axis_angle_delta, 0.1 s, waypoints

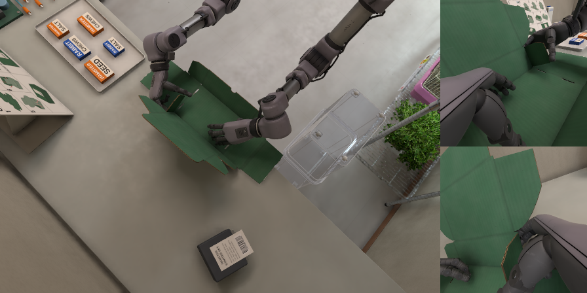R 629 -58 903, -5 86 -51, 99 -1 -11, 91, tips 15 -22 119, 24 83 126, 5 84 125, -14 87 122, -25 29 75. L 547 100 877, -19 -45 -88, -89 46 -5, 91, tips 4 4 124, 26 -102 125, 5 -101 125, -15 -98 122, -39 -97 106. Base. Camera 974 252 1961, -31 -10 -95, -64 76 13

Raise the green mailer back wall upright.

right position: -1.2 0.6 -0.9; rotation: 0.19 -0.98 0.02 14.5; gripper: 8.7; thumb: 0.0 0.0 0.0; index: -0.1 -0.7 0.0; middle: 0.0 0.1 0.0; ring: 0.0 0.0 0.0; little: 0.0 0.0 0.0
left position: -0.4 -0.1 -0.8; rotation: 0.10 0.99 -0.14 5.5; gripper: 9.3; thumb: 0.7 0.2 0.1; index: 0.0 0.0 0.0; middle: 0.0 0.0 0.0; ring: 0.0 0.0 0.1; little: 0.0 -0.2 0.0
base: 0.0 0.0 0.0
